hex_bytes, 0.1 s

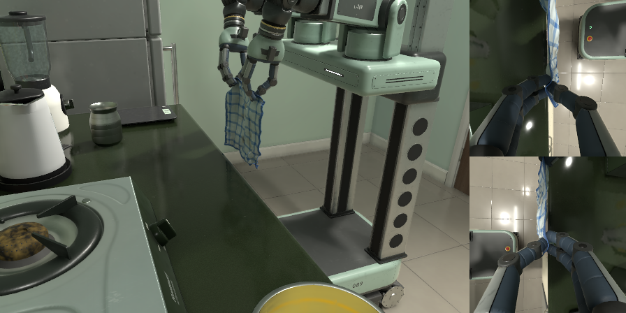R -2 256 1099, 0 89 -46, -90 -20 -38, 0, tips 0 -7 147, 12 4 148, -12 4 148. L 50 255 959, -22 96 14, 95 18 27, 0, tips 0 7 147, 12 -4 148, -12 -5 148. Camera 462, 0 41 91, 100 0 0

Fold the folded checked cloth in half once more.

7AC8658AD83C7F97E8FFF8008008008008008008008008007C87988AC7DD7FC84DFFF800800800800800800800800800
